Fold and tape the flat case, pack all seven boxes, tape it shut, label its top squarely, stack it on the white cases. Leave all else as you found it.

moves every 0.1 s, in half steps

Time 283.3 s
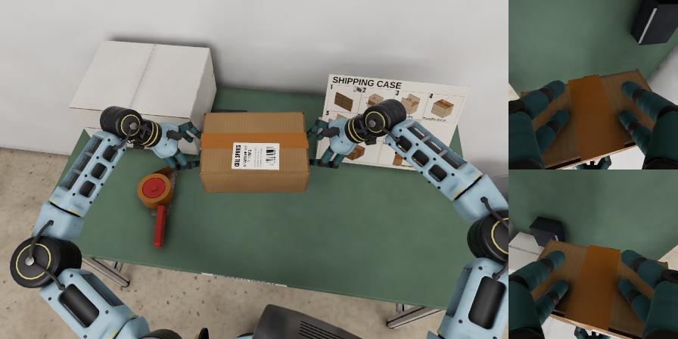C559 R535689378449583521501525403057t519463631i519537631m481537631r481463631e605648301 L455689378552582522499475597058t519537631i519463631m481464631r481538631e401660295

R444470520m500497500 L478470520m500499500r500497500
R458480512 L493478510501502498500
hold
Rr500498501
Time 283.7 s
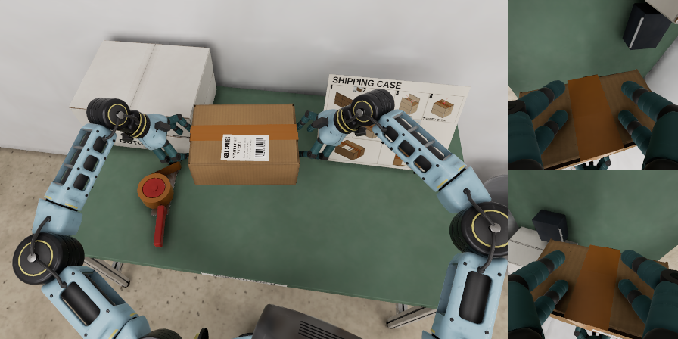C559 R530686382448583521502525403057t519463631i519537631m481537631r481463631e599647304 L450686381552582522498475597058t519537631i519463631m481463631r481537631e402659296

L518492496
Lm500500501
hold
R485494494500500504500
B501501500
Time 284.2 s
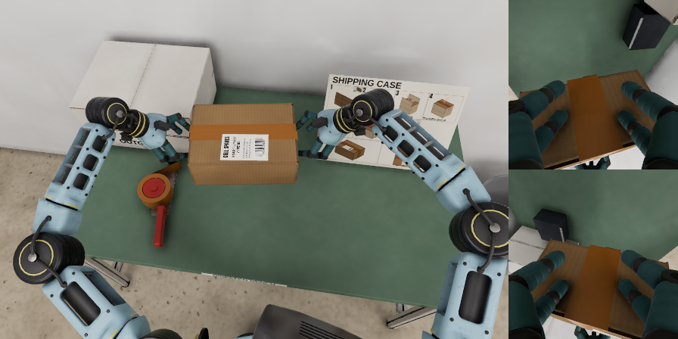C559 R530686382448583521502526403057t519463631i519537631m481537631r481463632e599647304 L449686381552582522498475597058t519537631i519463631m481462631r481537631e402659296

B502503500
B502504499
Rr500497500 B503505499
Lm500501501 B504506499
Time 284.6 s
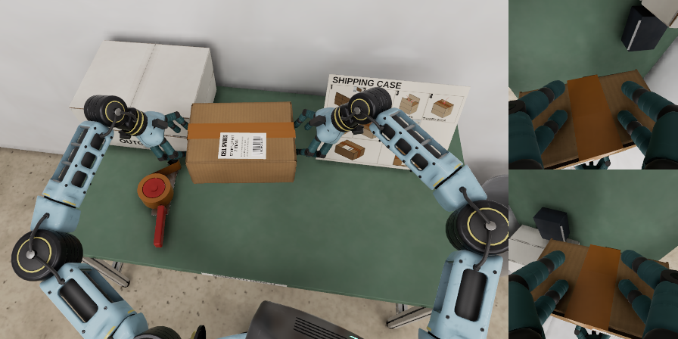C559 R528686383448583521502526403057t519463631i519537631m481537631r481463631e597647305 L448686382552582522498475597058t519537631i519463631m481462631r481537631e401659297

B504507499
B504507499
Lr500499500 B505508499
Lm500502500 B505509499
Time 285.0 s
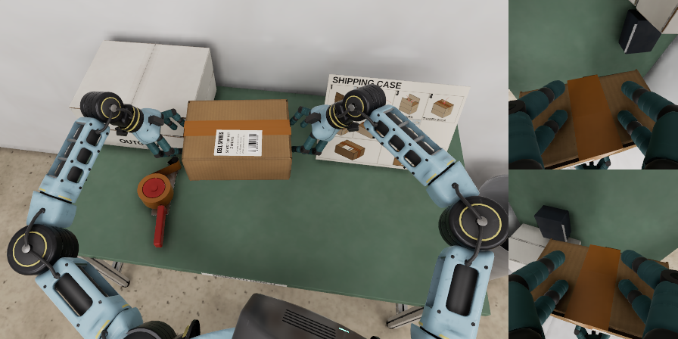C559 R526686385448583521501526403057t519463631i519537631m481537631r481463631e594647307 L445686385552583522499475597058t519537631i519463631m481462631r481537631e398659300

B505509499
B505508499
Rr500498500 B505508499
B505508498
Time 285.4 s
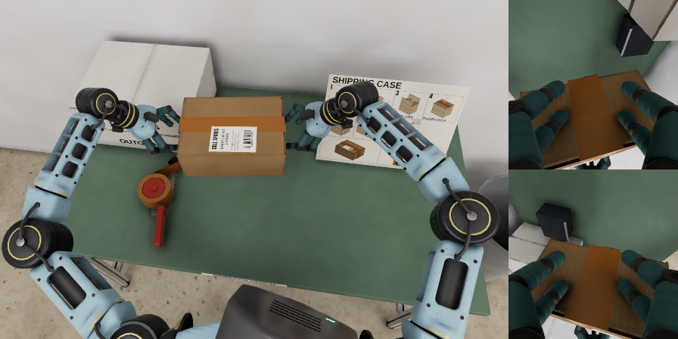C559 R523686388448583521501526403057t519463631i519537631m481537631r481463631e591647309 L442686388552583522499475597058t519537631i519463631m481463631r481537631e395659303

B505508498
B504507499
Lr500499501 B503506500
B503504500
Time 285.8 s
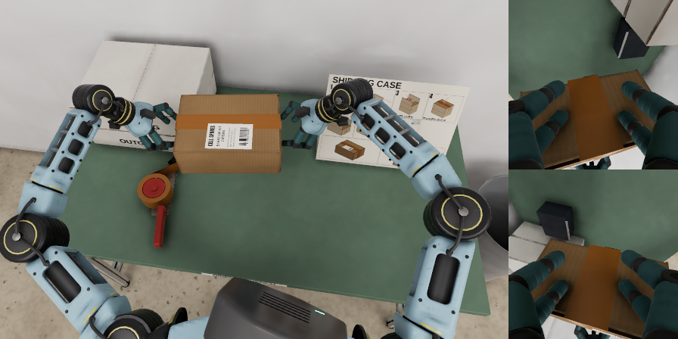C559 R520686390448583522501526403057t519463631i519537631m481537631r481463631e588647311 L440686390552582522499475597058t519537631i519463631m481463631r481537631e392659305

Rr500498500 B502503499
B501502499
hold
B501501500
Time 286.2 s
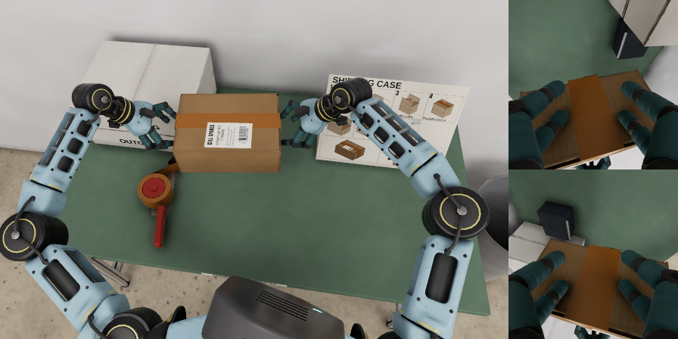C559 R520686390448583521500525403057t519463631i519537631m481537631r481463631e588647312 L440686390552582522499475597058t519537631i519463631m481463631r481537631e391659306

B501502500
R484496496 B502503500
Lr500498500 B503504500
B503505499
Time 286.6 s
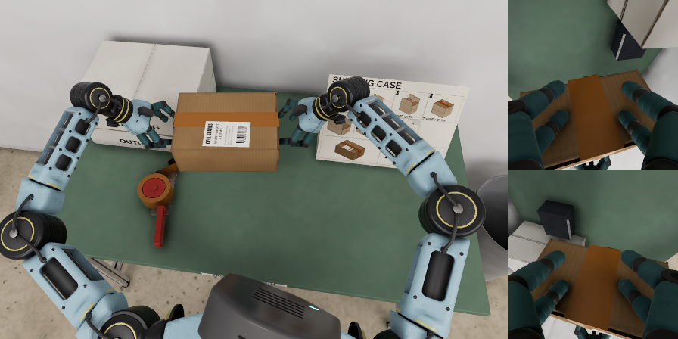C559 R519686391448583521500525403057t519463631i519537631m481537631r481463631e586647313 L438686392552582522499475597058t519537631i519463631m481463631r481537631e390659307

B504506499
B504508499
B505508499
Lr500498500 B505508499
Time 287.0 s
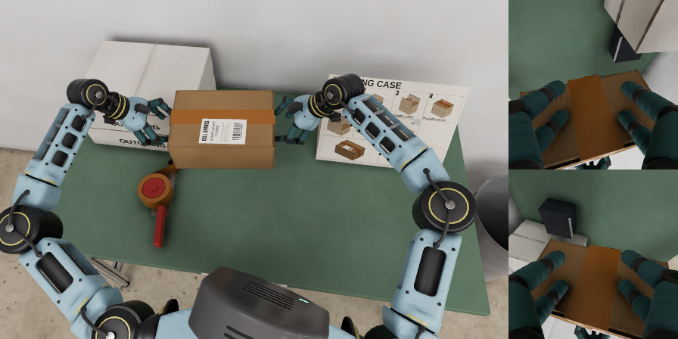C559 R516686394448583522500525403057t519463631i519537631m481537631r481463631e584647315 L436686394552582521500475597058t519537631i519463631m481463631r481537631e387659310

B505509499
B505509498
B505508498
B505508499
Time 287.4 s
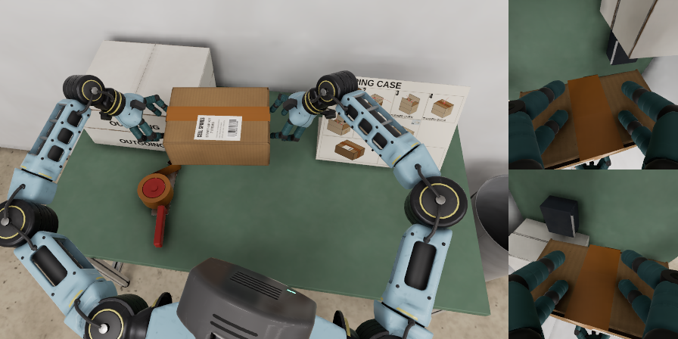C559 R513686396448583522500525403057t519463631i519537631m481537631r481463631e580647317 L433686397553582521500475597058t519537631i519463631m481463631r481537631e384659313

Rr500498501 B505508499
B504507499
B503506499
B503505499
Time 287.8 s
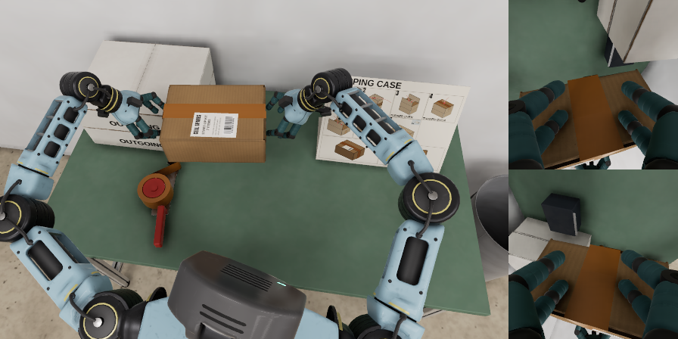C559 R511686398448583522499526403057t519463631i519537631m481537631r481463631e578647319 L430686399553582521500475597058t519537631i519463631m481463631r481537631e381659315

B503504500
Lr500498500
hold
B500501499
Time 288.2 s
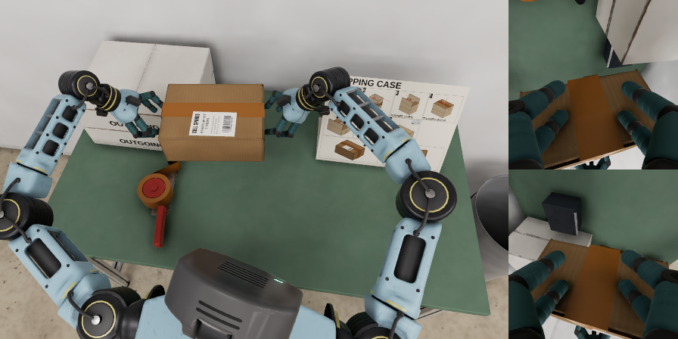C559 R510686399448583522499526403057t519463631i519537631m481537631r481463631e577647319 L430686400553582521500475597058t519537631i519463631m481463631r481537631e380659316

B501502499
B502503500
Rr500498500 B503504500
Rm500497501 B503505499
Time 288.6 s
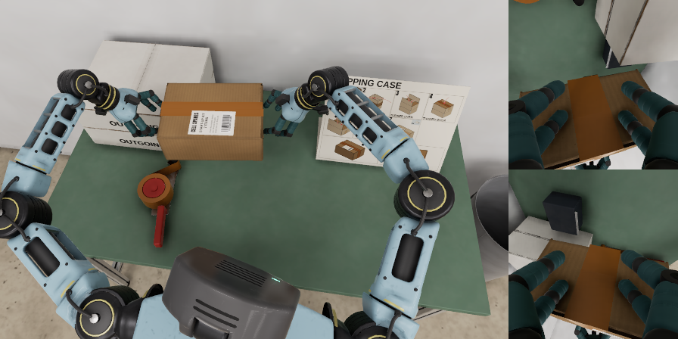C559 R509686400448583522499526403057t519463631i519537631m481537631r481463631e576647320 L429686401553582521501475597058t519537631i519463631m481463631r481537631e379659317

B504506499
B504507499
B504508499
B505508499
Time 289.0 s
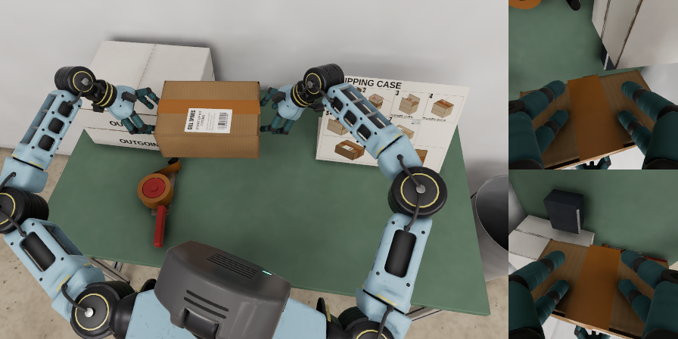C559 R506686402448583522499526403057t519463631i519537631m481537631r481463631e573647322 L426686403553582521501475597058t519537631i519463631m481463631r481537631e377659319

Rm500496500 B506509499
B505509498
Lr500498500 B505508498
B505508499
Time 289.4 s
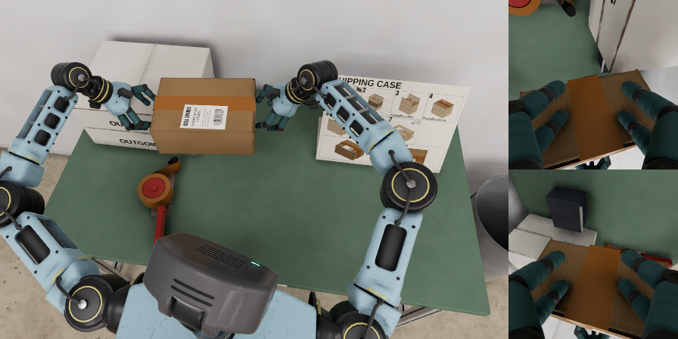C559 R504686405448583523499526403057t519463631i519537631m481537631r481463631e570647324 L423686406553582520502475597058t519537631i519463631m481463631r481537631e374659323

B505508499
B504507499
B503506499
B503505499
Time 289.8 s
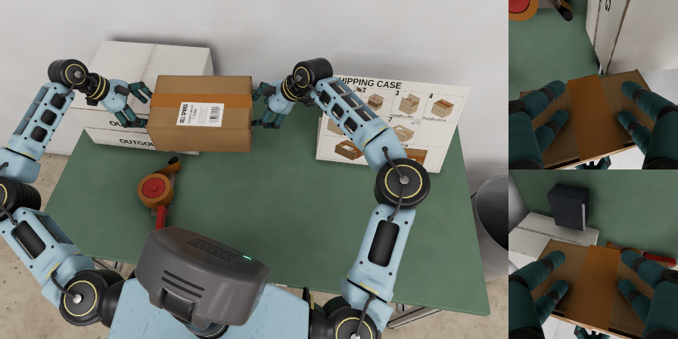C559 R501686407449583523498526403057t519463631i519537631m481537631r481463631e567647326 L421686409553582520502475597058t519537631i519463631m481463631r481537631e371659325

Lm500502501 B503504500
hold
hold
B500501499
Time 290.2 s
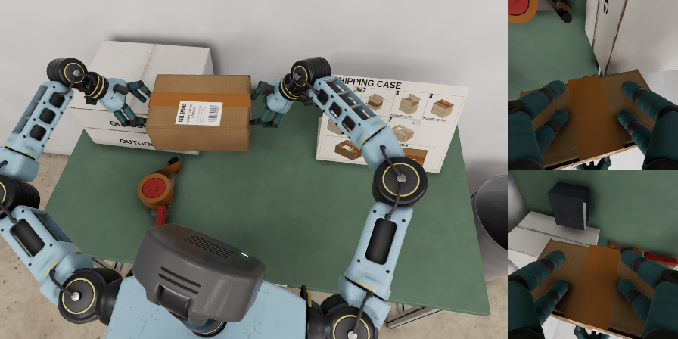C559 R501686407449583523498526403057t519463631i519537631m481537631r481463631e566647327 L420686409553583520502475597058t519537631i519463631m481463631r481537631e370659326

B501502499
Lm500502500 B502503500
B503504500
Rm500497500 B503505499
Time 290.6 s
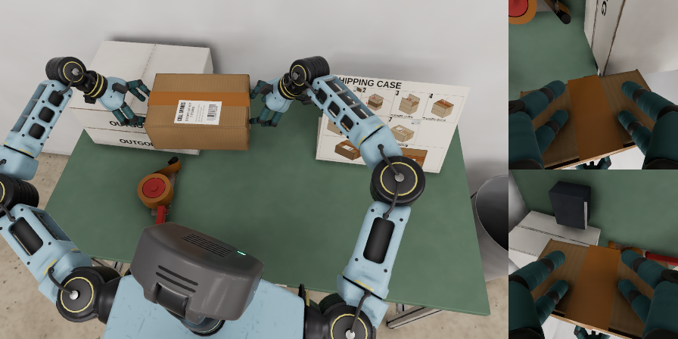C559 R499686408449583523498526403057t519463631i519537631m481537631r481463631e565647328 L419686410553583520502475597058t519537631i519463631m481463631r481537631e369659327

B504506499
B504507499
B504508499
B505509499
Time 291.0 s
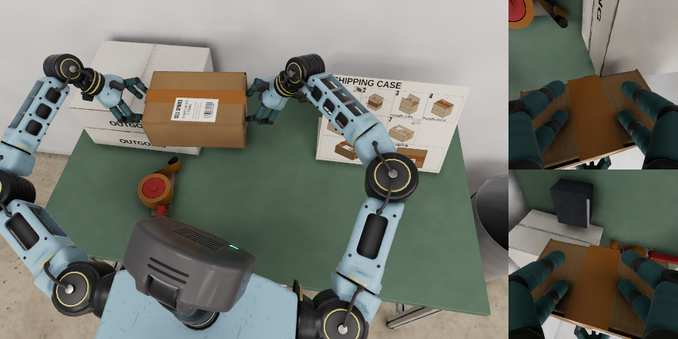C559 R497686410449583523498526403057t519463631i519537631m481537631r481463631e563647330 L417686413553583520502475597058t519537631i519463631m481463631r481537631e366659330

B506509499
B505508498
B505508498
B505508499
